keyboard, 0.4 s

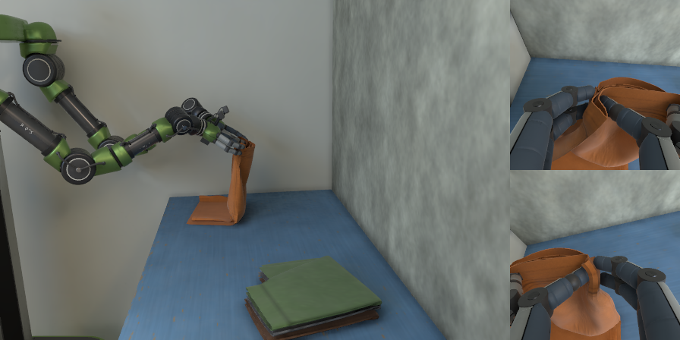R -62 336 1651, 85 52 -1, -5 7 -100, 2, tips 0 -11 142, 12 7 143, -12 10 144. L -56 336 1762, 85 52 -9, -6 -7 -100, 1, tips 0 10 142, 12 -8 144, -12 -8 144. Base. Camera 1408, -1 24 97, 100 3 0

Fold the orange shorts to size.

R> d24 f16 s2 l1 x2 L> d24 f17 s2 l1 x1
